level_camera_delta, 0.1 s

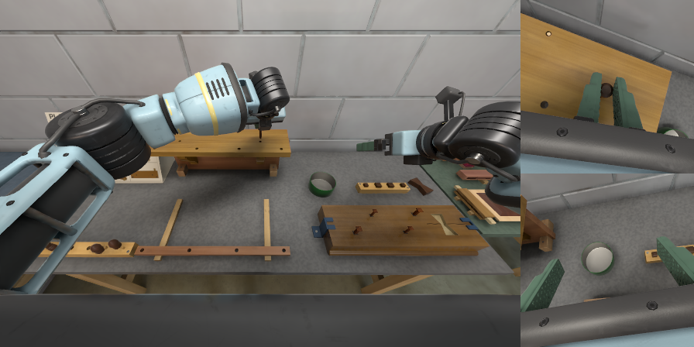R 323 284 363, -6 67 74, 100 0 8, 110. L 1 313 515, -10 77 64, 99 1 14, 15. Base. Head 0 47. Camera 1399, 0 73 68, 100 0 0

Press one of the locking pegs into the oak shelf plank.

R500500500 L499501499500500500485 B500500500
